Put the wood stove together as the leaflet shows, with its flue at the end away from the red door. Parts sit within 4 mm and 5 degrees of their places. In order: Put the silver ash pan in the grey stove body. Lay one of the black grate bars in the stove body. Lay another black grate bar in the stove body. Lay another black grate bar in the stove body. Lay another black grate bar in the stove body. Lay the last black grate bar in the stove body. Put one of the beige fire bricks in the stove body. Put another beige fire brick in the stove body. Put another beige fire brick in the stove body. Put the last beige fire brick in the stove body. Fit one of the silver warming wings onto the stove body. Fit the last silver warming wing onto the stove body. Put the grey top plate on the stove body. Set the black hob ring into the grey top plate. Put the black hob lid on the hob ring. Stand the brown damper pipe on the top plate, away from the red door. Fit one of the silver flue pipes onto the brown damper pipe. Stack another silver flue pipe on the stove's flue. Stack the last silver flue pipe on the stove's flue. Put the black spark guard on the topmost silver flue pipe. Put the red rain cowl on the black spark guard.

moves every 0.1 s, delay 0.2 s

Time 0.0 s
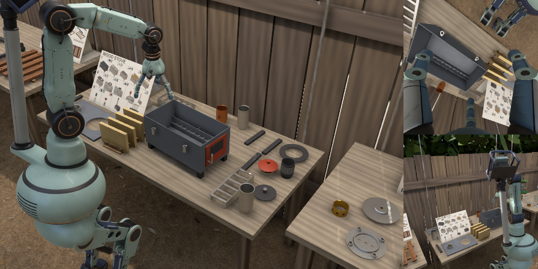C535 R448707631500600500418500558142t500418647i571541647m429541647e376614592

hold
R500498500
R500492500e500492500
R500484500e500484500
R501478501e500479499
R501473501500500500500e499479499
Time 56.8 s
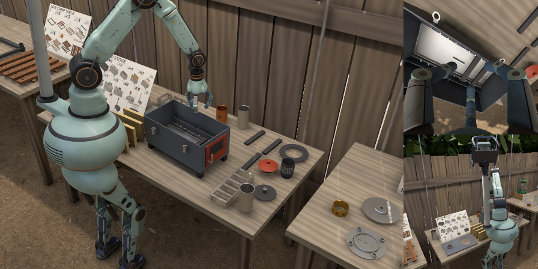C535 R491744661503600500577498436059t500462646i532519647m467519647e441610647

hold
hold
R500500500
B500498500
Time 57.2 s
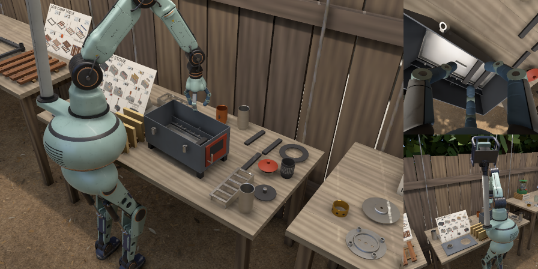C535 R490744664502600501577499436059t500462646i532519647m467519647e440610649

B500496500
B499492500
B499489500
B499486500
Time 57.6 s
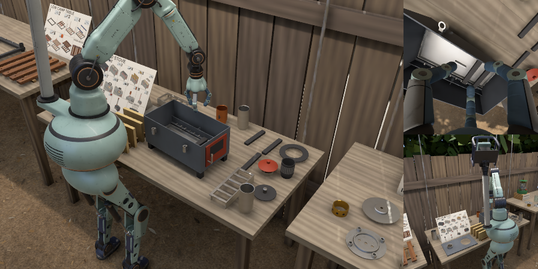C535 R491744663502600501577499436059t500462646i532519647m467519647e441610648

B499483500
B499479500
B498477500
B498474500
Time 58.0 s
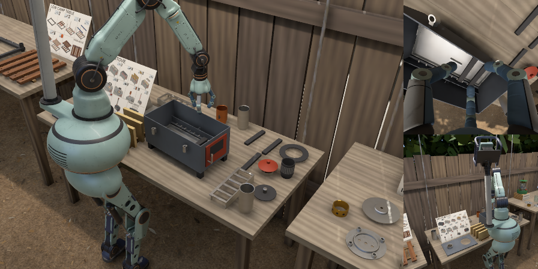C535 R496744659502600501577499436059t500462646i532519647m467519647e445610644

B498473500
B498470500
B498468500
B497466500
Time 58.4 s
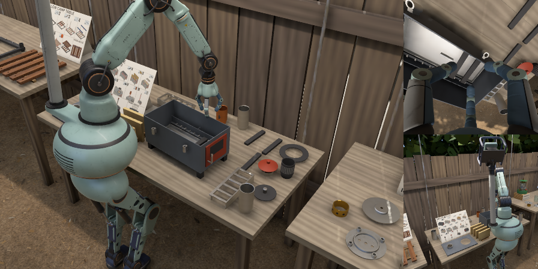C535 R505744651502600501577499436059t500462646i532519647m467519647e454610637

B497465500
B497464500
B497463500
B497461500
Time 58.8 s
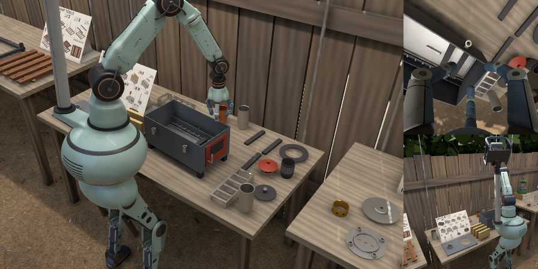C535 R516744641502600501577499436059t500462646i532519647m467519647e464610627

B498461500
B498461500
B497461500
B497461500
